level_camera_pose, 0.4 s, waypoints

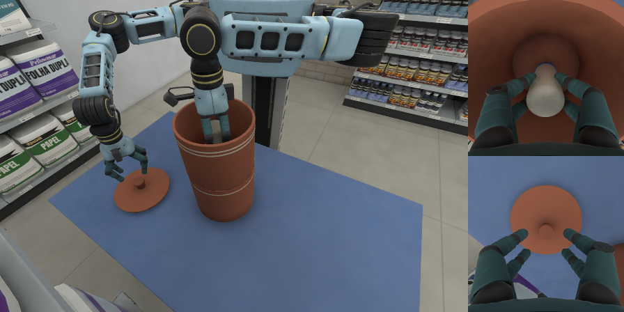R -344 494 426, 0 100 0, 92 0 40, 52, tips 19 -34 131, 19 34 131, -19 34 131, -19 -34 131. L -60 332 389, 0 100 -1, -22 1 98, 25, tips 20 19 130, 19 -21 130, -19 -23 130, -19 22 130. Base. Camera 596, -4 72 69, 100 5 0
R414623357500600500592500540052t500500500i500500500m500500500r500500500 L485583347500600499478501598025t500500500i500500500m500500500r500500500 B500500500

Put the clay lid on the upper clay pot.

Rt500500501 L485585347500600500528501596009t499472485i500544471m500543473r500456471
